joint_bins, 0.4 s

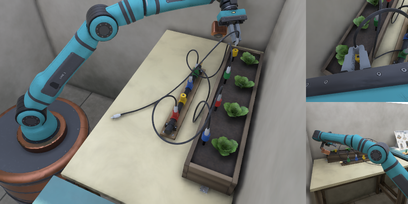R joints -29 40 47 -56 95 -89, 983 303 186, 35 -75 -56, -91 -41 0, 12. Camera 843 -642 762, -15 66 -74, 97 23 0

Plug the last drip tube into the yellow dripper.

128 128 128 128 128 128 1
